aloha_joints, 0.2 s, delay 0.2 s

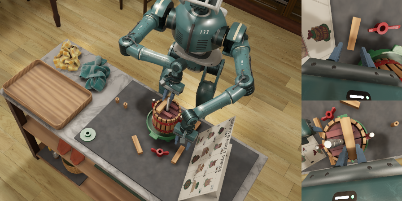R joints 91 9 -82 95 -109 100 93, 470 25 200, 34 -7 -94, -17 -98 1, 24. L joints 95 26 -110 68 -84 68 35, 602 179 81, 14 -1 -99, -10 -99 -1, 51. Torso joints 370. Base. Camera 1473 369 1594, -55 -24 -80, -44 90 4
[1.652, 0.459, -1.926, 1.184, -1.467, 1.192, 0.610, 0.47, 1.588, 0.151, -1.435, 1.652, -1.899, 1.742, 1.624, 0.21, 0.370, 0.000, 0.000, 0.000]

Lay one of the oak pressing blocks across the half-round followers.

[1.634, 0.451, -1.930, 1.173, -1.475, 1.177, 0.619, 0.47, 1.584, 0.153, -1.439, 1.655, -1.905, 1.737, 1.627, 0.31, 0.370, 0.000, 0.000, 0.000]
